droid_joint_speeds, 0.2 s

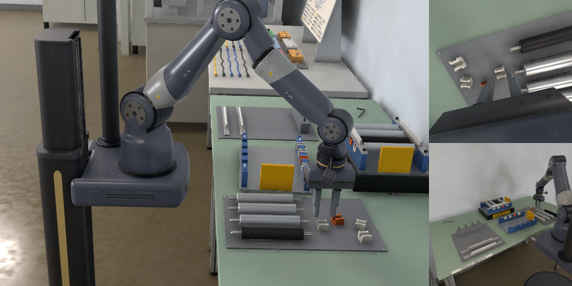R joints 27 47 78 0 55 61, 510 -230 51, 0 0 -100, -100 -3 0, 30. Torso joints 523. Base. Camera 181 -1448 756, 4 92 -40, 100 -3 4

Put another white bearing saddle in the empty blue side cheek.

[0.00, 0.04, 0.01, 0.00, -0.05, 0.00, 0.72, 0.000, 0.000, 0.000, 0.00]
